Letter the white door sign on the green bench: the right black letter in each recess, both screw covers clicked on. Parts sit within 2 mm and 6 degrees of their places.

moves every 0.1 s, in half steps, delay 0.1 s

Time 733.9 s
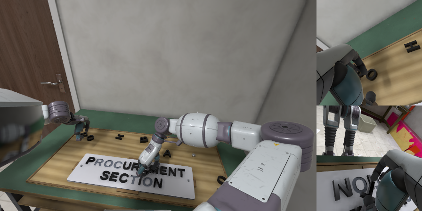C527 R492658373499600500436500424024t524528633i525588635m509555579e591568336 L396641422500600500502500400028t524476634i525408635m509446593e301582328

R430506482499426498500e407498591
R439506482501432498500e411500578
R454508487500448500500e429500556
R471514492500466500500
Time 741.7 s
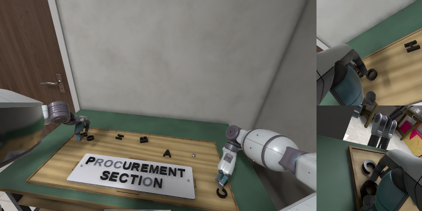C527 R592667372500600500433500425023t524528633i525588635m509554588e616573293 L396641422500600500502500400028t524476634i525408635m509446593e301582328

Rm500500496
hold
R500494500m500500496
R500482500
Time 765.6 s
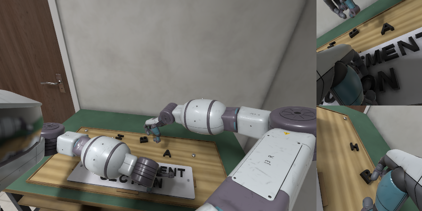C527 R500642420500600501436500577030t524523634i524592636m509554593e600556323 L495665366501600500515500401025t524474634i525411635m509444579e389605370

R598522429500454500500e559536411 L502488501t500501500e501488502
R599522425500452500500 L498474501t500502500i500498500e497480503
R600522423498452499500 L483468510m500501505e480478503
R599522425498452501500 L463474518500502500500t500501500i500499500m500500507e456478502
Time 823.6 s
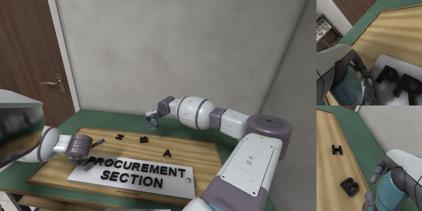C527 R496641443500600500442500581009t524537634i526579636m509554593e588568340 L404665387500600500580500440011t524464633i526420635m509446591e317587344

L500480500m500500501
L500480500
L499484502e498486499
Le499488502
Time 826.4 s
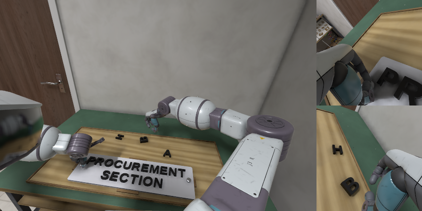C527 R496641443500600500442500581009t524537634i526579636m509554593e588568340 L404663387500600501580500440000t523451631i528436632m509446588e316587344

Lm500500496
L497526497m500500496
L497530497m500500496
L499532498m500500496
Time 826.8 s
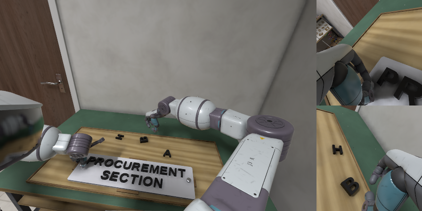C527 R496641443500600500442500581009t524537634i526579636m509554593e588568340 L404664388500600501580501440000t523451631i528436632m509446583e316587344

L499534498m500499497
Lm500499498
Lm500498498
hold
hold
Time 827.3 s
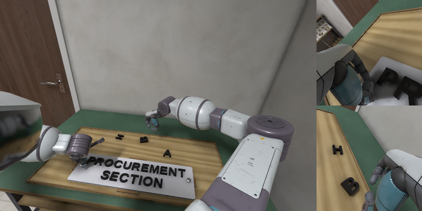C527 R496641443500600500442500581009t524537634i526579636m509554593e588568340 L404664388500600502580501440000t523451630i528436632m509444578e316587344

L497524497
L499516498
L499506498e501492502
L499494498e500488500
L499478498i502510495e498486499
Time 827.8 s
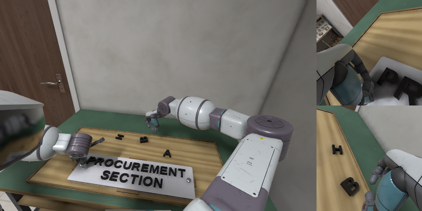C527 R496641443500600500442500581009t524537634i526579636m509554593e588568340 L404663388500600501580500440000t523451631i528437633m509444578e316586344

L499466498t503487494i502511494
L501476498
hold
L500502500
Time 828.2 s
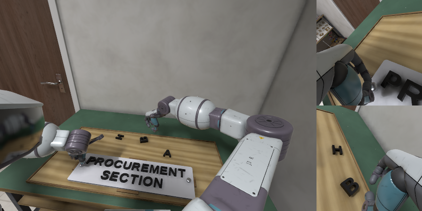C527 R496641443500600500442500581009t524537634i526579636m509554593e588568339 L403658387500600501580500440000t524450633i529437634m509444578e316584344

Li501510494
Lt502488494m500501501
R500500500 L500500500t502490495i500508495m500501500
Lt501495497i498504498m500499497
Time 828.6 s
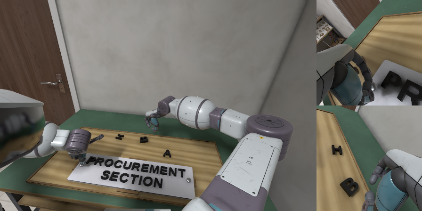C527 R496641444500600500442500581009t524537634i526579636m509554593e588568340 L403658387500600500580500440000t524450633i531437634m509444579e316584344

L500496500500506500500t501498497i499502498m500499498
L501492498500514500500t501508499i500490500m500501505
L499480498500530500500t501518502i498478501m500501510
L499468496500550500500t500521502i497477502m499501513
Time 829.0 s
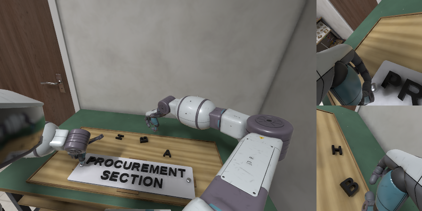C527 R496641444500600500442500581009t524537634i526579636m509554593e588568340 L404657387500600500575500434000t524454632i528431634m509445580e313582342

L498458493500562500500m499501510e445458446
L498454491501566498500t500506499i499494500e439456436
L498450493501568498500m500500503e438460428
L498454493499570498500
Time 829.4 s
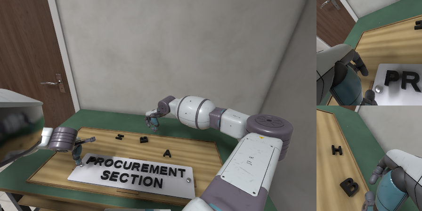C527 R496641444500600500442500581009t524537634i526579636m509554593e588568340 L403648386499600500539500408023t524472633i526412636m508446592e302573330

L499452498501566498500i499501500
L497458495501562498500
L497466495501550498500t501499501
L499476498499534498500e476486460
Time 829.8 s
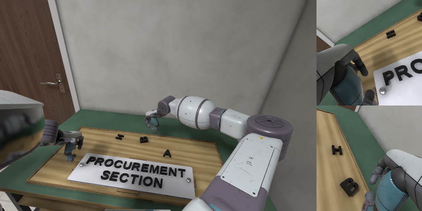C527 R496641444500600500442500581009t524537634i526579636m509554593e588568340 L403639385499600500494500400023t524472633i525412636m508446593e293570316

L500488500499520498500t500499500
L501494502
hold
hold
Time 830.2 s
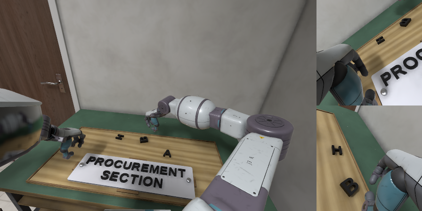C527 R496641444500600500442500581009t524537634i526579636m509554593e588568340 L403636384500600500481500402022t524471633i525412636m508446593e291569313

hold
R509500484t501497500i500503500
R518500466t500493500i499507499
R536498440t500490500i499510499
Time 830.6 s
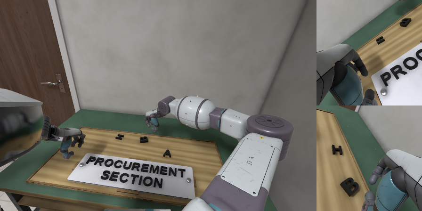C527 R496641443500600500442500581010t524537634i526580636m509554593e589568339 L403636384500600500482500402022t524471633i525412636m508446593e291568313

R549494417t500492500
R558494402500498500500e565498415
R558496400e562498408
R556496400e560506403
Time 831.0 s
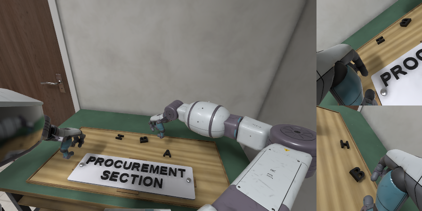C527 R507640424500600501442499581025t524527634i525589635m509555593e604568319 L403636384500600500482500402022t524471633i525412636m508446593e291569313

R558494400e555508397
R559500398e550510394
R558494400498498499500 L500498500
R559498398
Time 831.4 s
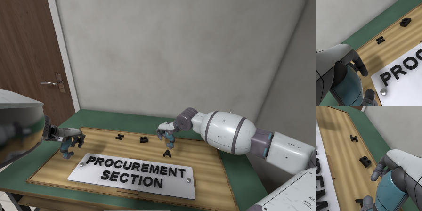C527 R519639403500600501441499581025t524527634i525590635m509555593e615570297 L403636384500600500482500402022t524471633i525412636m508446593e291568313

R558498400
R554496407
R549496418
R536498440
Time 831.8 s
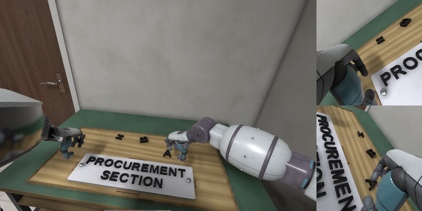C527 R531638383500600501441499581025t524527634i525590635m509555593e621574272 L403636384500600500482500402022t524471633i525412636m508446593e291569313

R522500461498498501500
R509500484
R503502497
hold
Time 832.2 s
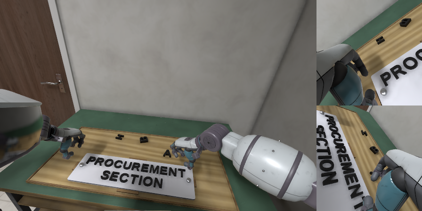C527 R535638376499600501440499580025t524527634i525590635m509555593e621574265 L403636384500600500482500402022t524471633i525412636m508446593e291568313

hold
hold
hold
hold
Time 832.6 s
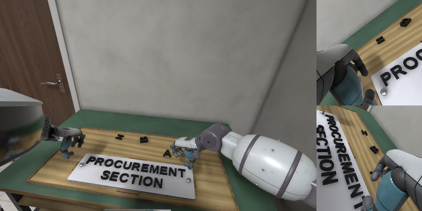C527 R535638376500600500440500580025t524527634i525590635m509555593e621574265 L403636384500600500482500402022t524471633i525412636m508446593e291568313

hold
hold
hold
hold
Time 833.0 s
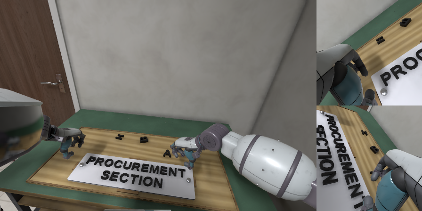C527 R535638376500600500440500580025t524527634i525590635m509555593e621574265 L403636384500600500482500402022t524471633i525412636m508446593e291568313

hold
hold
hold
hold
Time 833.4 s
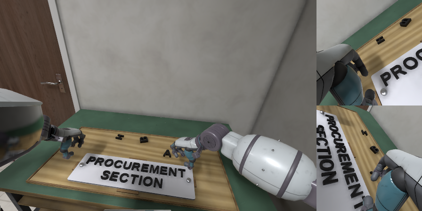C527 R535638376500600500440500580025t524527634i525590635m509555593e621574265 L403636384500600500482500402022t524471633i525412636m508446593e291568313

done
